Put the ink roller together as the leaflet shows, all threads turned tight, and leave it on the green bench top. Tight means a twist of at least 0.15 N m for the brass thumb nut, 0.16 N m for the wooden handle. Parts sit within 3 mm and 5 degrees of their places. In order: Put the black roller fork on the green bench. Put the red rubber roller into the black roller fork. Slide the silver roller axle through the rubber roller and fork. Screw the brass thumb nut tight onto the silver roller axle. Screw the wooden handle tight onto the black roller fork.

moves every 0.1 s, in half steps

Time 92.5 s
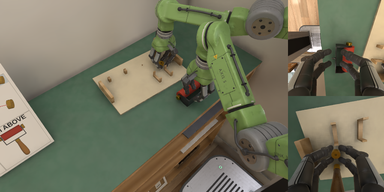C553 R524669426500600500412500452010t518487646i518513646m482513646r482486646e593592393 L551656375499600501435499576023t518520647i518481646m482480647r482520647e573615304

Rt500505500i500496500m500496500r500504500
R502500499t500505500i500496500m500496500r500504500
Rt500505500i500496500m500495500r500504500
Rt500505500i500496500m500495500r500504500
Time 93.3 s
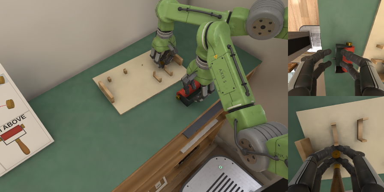C553 R524669426500600500412500452000t519495647i518507647m482506647r482493646e593592393 L551656375499600501435499576023t518520647i518481646m482480647r482520647e573615304

Rt500526484i500464476m500465476r500535476
hold
Ri500466477r500533478
hold
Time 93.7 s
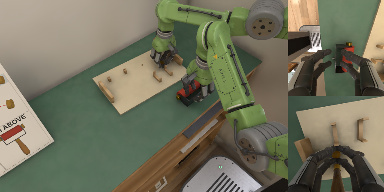C553 R524669426500600500412500452000t519497646i518506646m482504646r482495645e593592393 L551656375499600501435499576023t518520647i518481646m482480647r482520647e573615304

hold
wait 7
R502494499
R502488499
R502474499
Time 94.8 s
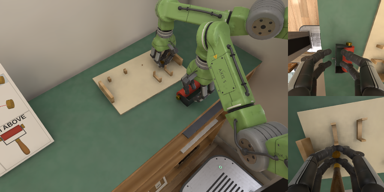C553 R524667426500600500412500452000t519497646i518506646m482504646r482495645e593591393 L551656375499600501435499576023t518520647i518481646m482480647r482520647e573615304

R502458499
R502454499
R503462498
R503476498
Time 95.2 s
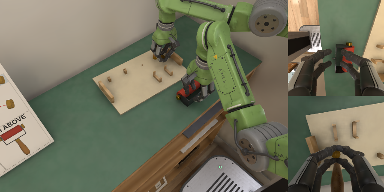C553 R524659426500600500413500452000t519497646i518506646m482504646r482495645e594589393 L551656375499600501435499576023t518520647i518481646m482480647r482520647e573615304

R502488499
hold
hold
hold
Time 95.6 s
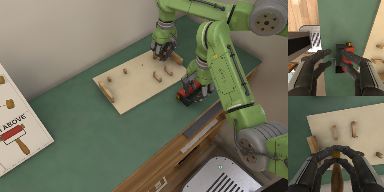C553 R524658426500600500412500452000t519497646i518506646m482504646r482495645e594588393 L551656375499600501435499576023t518520647i518481646m482480647r482520647e573615304

R509494495499488503500 L514498508
R518490492497474506500 L524498518
R529484486495454512500 L529498522
R538476482494436517500 L528500521
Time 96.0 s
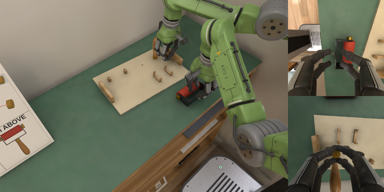C553 R528656423494600497427493432000t519497646i518506646m482504646r482495645e599591391 L555656379499600501435499576023t518520647i518481646m482480647r482520647e573615306

R545474478493424520500 L519498512
R548472475496418521500 L507498505
R548472475500416523500
R546474476502418527500
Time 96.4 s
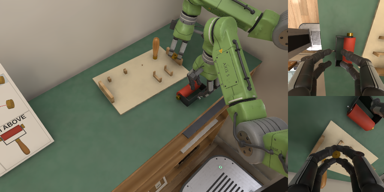C553 R537650418481597488480484403000t519497646i518506646m482504646r482495645e614596387 L557656380499600501435499576023t518520647i518481646m482480647r482520647e573614307

R546474476503418529500
R546474476506418531500
R546472476510420533500
R548472475511422535500
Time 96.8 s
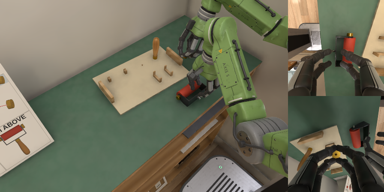C553 R547644413468592479540494409000t519497646i518506646m482504646r482495645e626601382 L557656380500600501435499576023t518520647i518481646m482480647r482520647e573614307

R548474475514422536500
R545474474517424537500e543526479 Le500498500
R543476475519428537500
R540478477518436536500
